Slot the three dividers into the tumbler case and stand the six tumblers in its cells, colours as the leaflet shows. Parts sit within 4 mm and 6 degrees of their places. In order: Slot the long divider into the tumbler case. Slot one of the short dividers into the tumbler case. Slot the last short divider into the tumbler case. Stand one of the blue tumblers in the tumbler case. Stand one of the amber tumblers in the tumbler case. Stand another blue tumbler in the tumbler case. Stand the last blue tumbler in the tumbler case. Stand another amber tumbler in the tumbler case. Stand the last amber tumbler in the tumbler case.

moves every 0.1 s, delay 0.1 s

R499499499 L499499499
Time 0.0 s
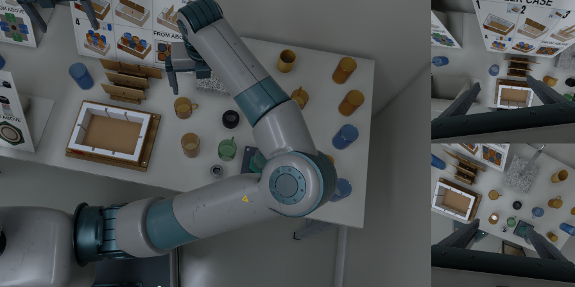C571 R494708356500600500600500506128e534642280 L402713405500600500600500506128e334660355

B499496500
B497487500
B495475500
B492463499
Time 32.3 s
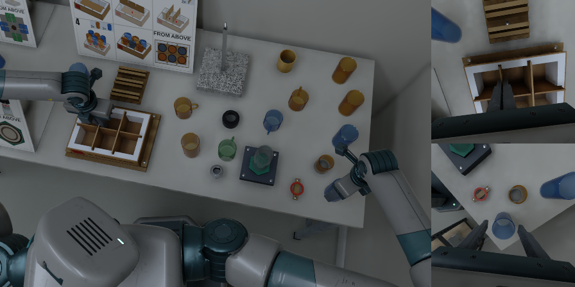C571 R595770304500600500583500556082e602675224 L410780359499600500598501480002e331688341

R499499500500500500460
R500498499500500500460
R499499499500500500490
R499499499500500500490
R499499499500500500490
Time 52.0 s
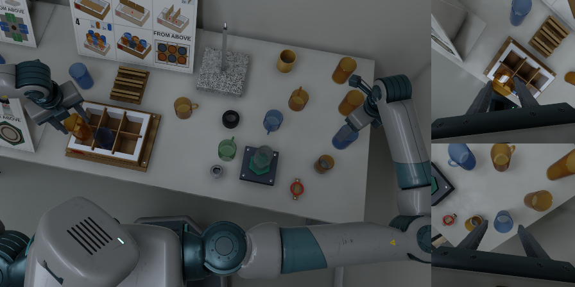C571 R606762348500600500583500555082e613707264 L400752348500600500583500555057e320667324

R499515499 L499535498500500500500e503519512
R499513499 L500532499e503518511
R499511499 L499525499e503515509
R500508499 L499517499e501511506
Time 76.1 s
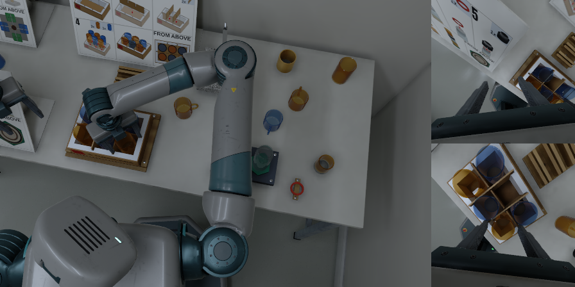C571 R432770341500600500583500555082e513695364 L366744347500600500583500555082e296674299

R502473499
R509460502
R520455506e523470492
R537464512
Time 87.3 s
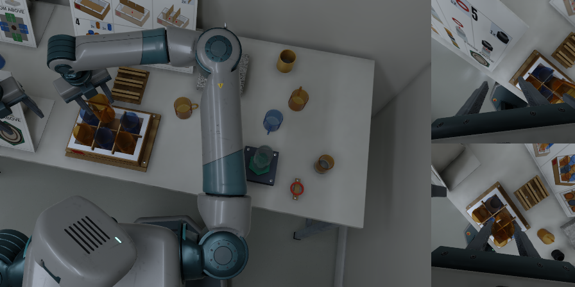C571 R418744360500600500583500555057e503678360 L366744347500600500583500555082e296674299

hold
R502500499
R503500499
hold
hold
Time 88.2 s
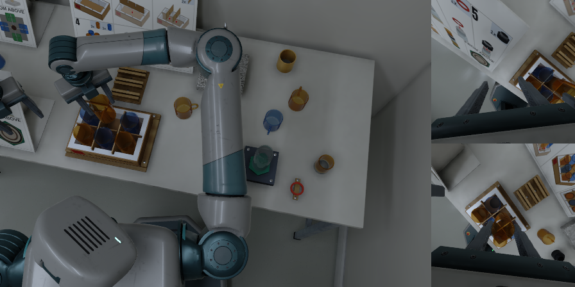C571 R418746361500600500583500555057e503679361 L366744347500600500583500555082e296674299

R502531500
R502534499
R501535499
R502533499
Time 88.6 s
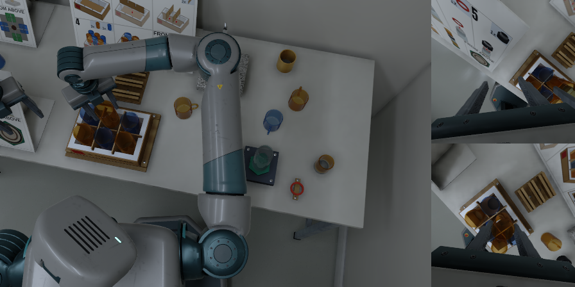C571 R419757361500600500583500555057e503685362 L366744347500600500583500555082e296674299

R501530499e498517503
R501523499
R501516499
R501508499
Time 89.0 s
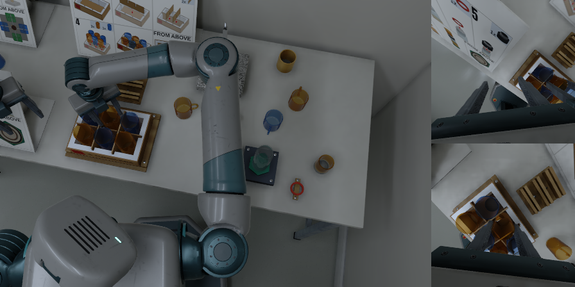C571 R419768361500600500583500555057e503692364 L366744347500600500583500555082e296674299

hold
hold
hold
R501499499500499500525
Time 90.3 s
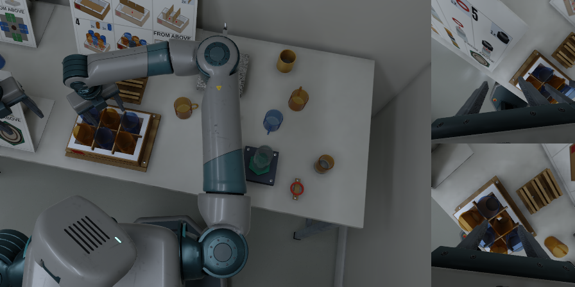C571 R419762361500600500583500556082e503690363 L366744347500600500583500555082e296674299

R501454499
R501461499e498476494
R500470499
R501482499
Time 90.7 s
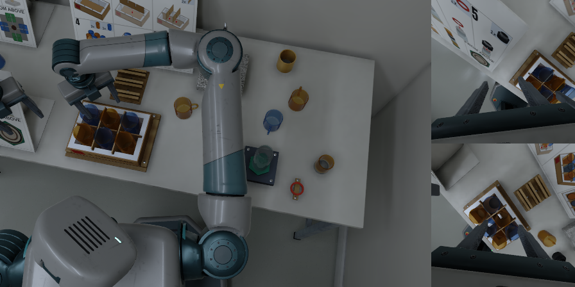C571 R419747361500600500583500556082e504681361 L366744347500600500583500555082e296674299

hold
hold
hold
hold
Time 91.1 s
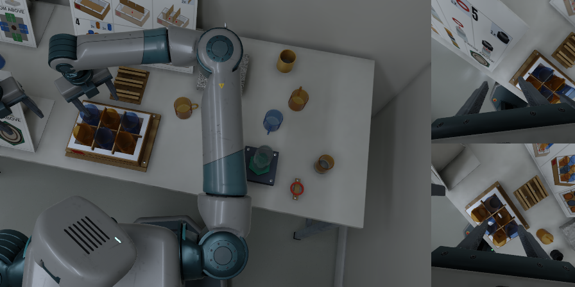C571 R419744361500600500583500556082e504678360 L366744347500600500583500555082e296674299

hold
hold
hold
hold
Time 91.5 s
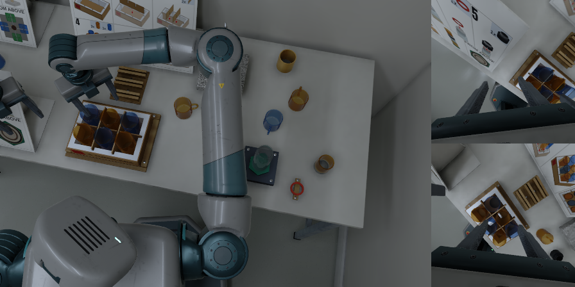C571 R419744361500600500583500556082e504678360 L366744347500600500583500555082e296674299

hold
hold
hold
hold
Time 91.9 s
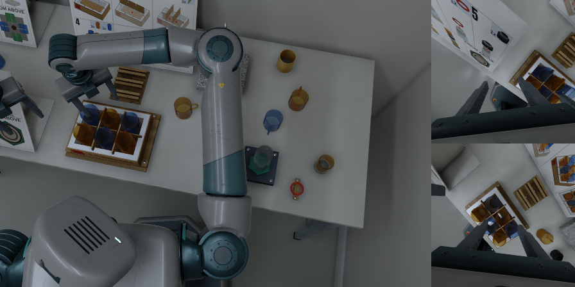C571 R419744361500600500583500556082e504678360 L366744347500600500583500555082e296674299

done
